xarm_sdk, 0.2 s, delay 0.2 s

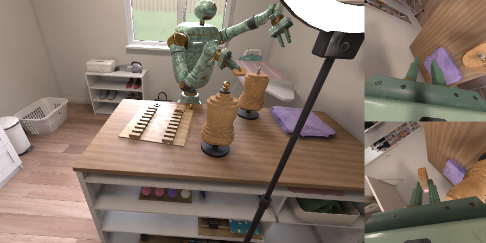R 561 -203 1142, 92 10 -37, -38 30 -87, 15. L 697 19 1286, 66 -27 -70, -71 7 -70, 29. Base. Camera 1149 -1145 1443, -62 57 -53, 66 75 5
right.set_servo_cartesian([561.3, -203.0, 1142.3, -112.8, 18.5, -91.1])
right.set_gripper_position(117)
left.set_servo_cartesian([696.7, 18.5, 1286.1, -134.7, -8.3, -104.2])
left.set_gripper_position(223)
base.move(0.0, 0.0, 0.0)

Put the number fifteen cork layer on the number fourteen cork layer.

right.set_servo_cartesian([586.7, -104.9, 1165.3, -100.8, 8.2, -92.2])
right.set_gripper_position(55)
left.set_servo_cartesian([696.6, 18.5, 1285.7, -134.8, -8.3, -104.2])
base.move(0.1, 0.1, 0.0)
